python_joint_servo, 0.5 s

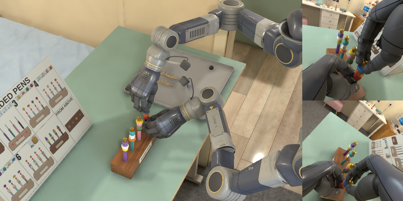R joints 48 81 -84 91 92 -61 -19, 522 -128 158, 0 0 -100, 53 85 0, 5, tips 14 35 124, 24 55 126, 6 56 125, -10 40 66, -21 39 60. L joints -26 42 -56 70 -30 -97 154, 522 -127 86, 74 -35 -58, -43 -90 0, 5, tips 15 -37 124, 22 -55 125, 4 -58 125, -12 -52 122, -27 -53 109. Torso joints 627. Base. Camera 393 808 1111, 9 -71 -70, -99 -12 0
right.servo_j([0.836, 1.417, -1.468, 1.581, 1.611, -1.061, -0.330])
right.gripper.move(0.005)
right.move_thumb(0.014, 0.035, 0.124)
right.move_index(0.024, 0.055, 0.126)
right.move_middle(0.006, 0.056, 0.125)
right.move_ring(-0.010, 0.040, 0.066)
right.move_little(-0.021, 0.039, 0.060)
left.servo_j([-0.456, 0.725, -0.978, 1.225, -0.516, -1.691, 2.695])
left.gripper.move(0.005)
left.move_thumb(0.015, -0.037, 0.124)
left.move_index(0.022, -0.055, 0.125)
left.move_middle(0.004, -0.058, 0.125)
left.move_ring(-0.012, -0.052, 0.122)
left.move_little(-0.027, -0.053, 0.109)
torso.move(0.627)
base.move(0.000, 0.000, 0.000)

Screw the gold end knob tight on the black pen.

right.servo_j([0.755, 1.499, -1.568, 1.826, 0.970, -1.213, 1.000])
right.gripper.move(0.000)
right.move_thumb(0.016, 0.041, 0.123)
right.move_index(0.024, 0.053, 0.125)
right.move_middle(0.006, 0.055, 0.124)
right.move_ring(-0.010, 0.040, 0.062)
right.move_little(-0.021, 0.040, 0.055)
left.servo_j([-0.455, 0.724, -0.978, 1.225, -0.516, -1.689, 2.698])
left.gripper.move(0.000)
left.move_thumb(0.017, -0.055, 0.118)
left.move_index(0.020, -0.045, 0.120)
left.move_middle(0.005, -0.050, 0.122)
left.move_little(-0.029, -0.053, 0.109)
